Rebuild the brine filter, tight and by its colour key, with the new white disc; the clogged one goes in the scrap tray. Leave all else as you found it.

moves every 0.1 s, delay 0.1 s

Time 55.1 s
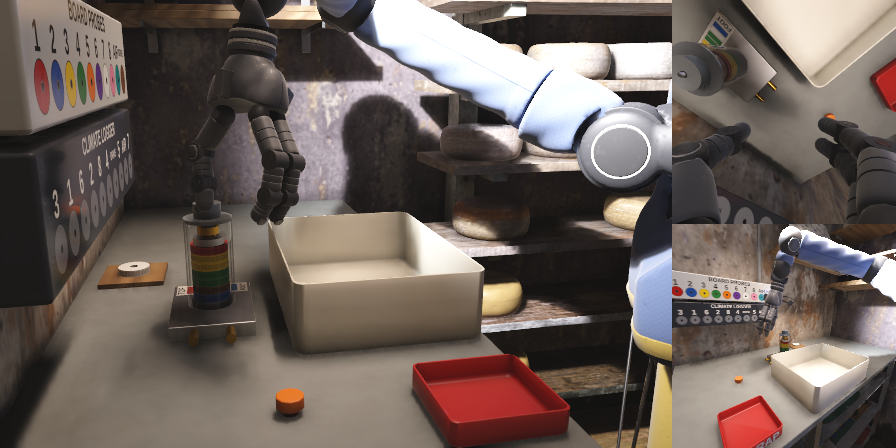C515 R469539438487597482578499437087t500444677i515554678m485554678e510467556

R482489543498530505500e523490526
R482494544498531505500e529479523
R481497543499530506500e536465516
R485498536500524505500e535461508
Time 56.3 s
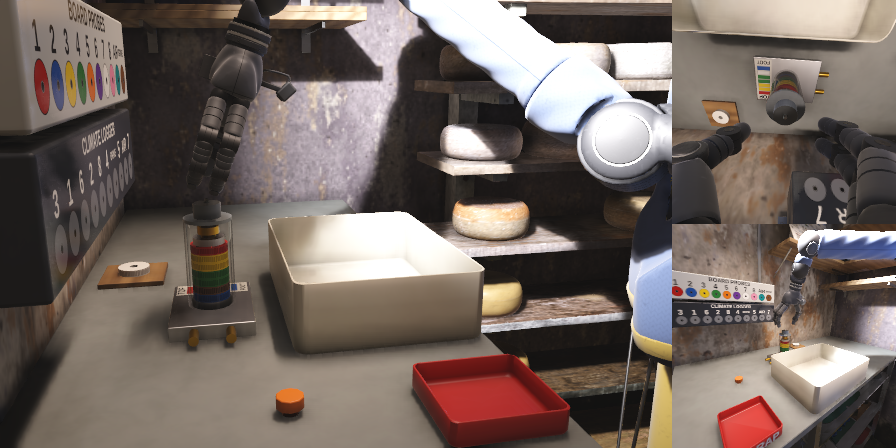C515 R455535467467594494518500402087t500444677i515554678m485554678e533448569

R502497500
hold
hold
hold
R501504501e499500500
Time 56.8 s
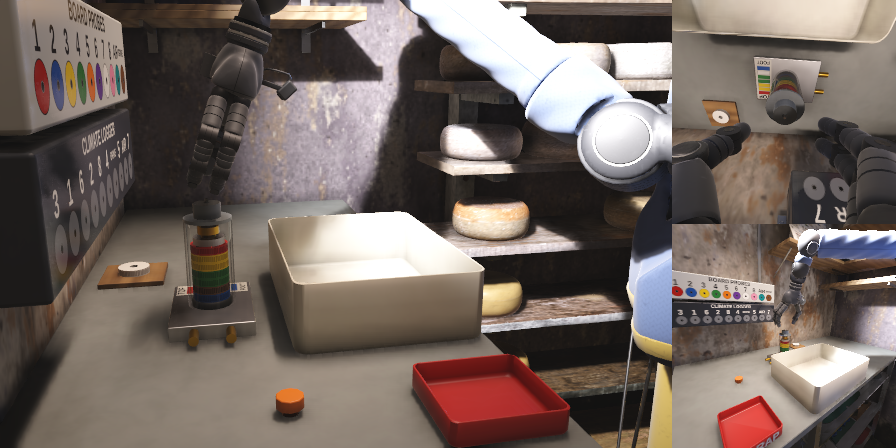C515 R455535467467594494519500402087t500444677i515554678m485554678e533448569

R501511501e502497499
R501520501e502497498
R502527501e496505500
R501530501
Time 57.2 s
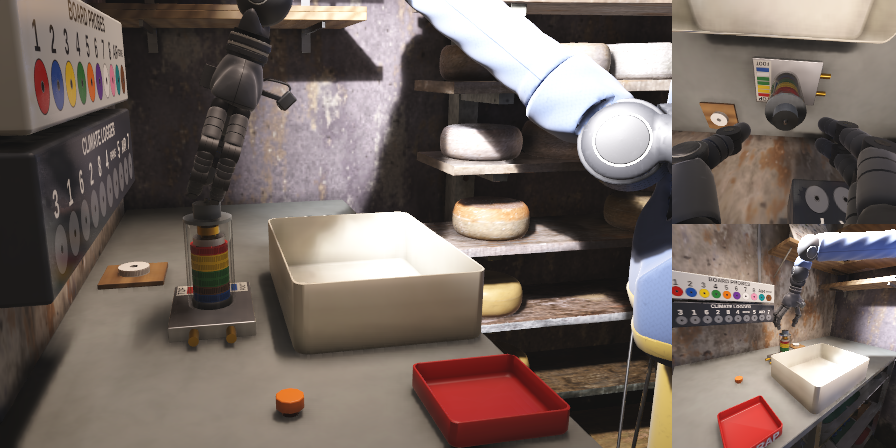C515 R455540467467594494518500402087t500444677i515554678m485554678e534446568

R501529501
R501523501
R502515501
R502506500
